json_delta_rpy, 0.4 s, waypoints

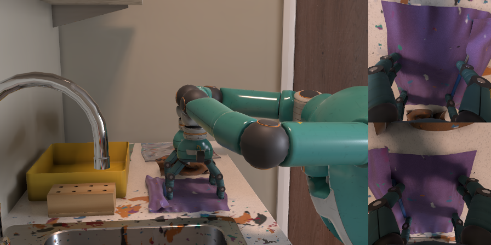R 491 -61 16, 0 1 -100, -100 -1 0, 108, tips 0 -60 145, 12 65 146, -12 65 145. L 491 50 16, 1 0 -100, 100 0 1, 115, tips 0 65 146, 12 -67 146, -12 -67 146. Base. Camera 637 1159 412, -11 -98 -18, -99 11 -1

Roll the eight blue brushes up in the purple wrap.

{"right": {"position": {"x": 2.0, "y": -0.2, "z": -1.0}, "rotation": {"roll": 0.0, "pitch": -0.3, "yaw": 0.0}, "grip": 0.94, "thumb": {"thumb_x": 0.0, "thumb_y": -7.2, "thumb_z": 0.0}, "index": {"index_x": 0.0, "index_y": 3.3, "index_z": 0.5}, "middle": {"middle_x": 0.0, "middle_y": 1.0, "middle_z": 1.0}}, "left": {"position": {"x": 2.0, "y": -0.2, "z": -3.0}, "rotation": {"roll": 0.1, "pitch": -0.4, "yaw": 0.0}, "grip": 0.97, "thumb": {"thumb_x": 0.0, "thumb_y": 4.1, "thumb_z": -1.0}, "index": {"index_x": 0.0, "index_y": -1.6, "index_z": 0.1}, "middle": {"middle_x": 0.0, "middle_y": -2.7, "middle_z": -0.9}}, "base": {"forward": -0.1, "left": 0.2, "turn_left": 0.0}}
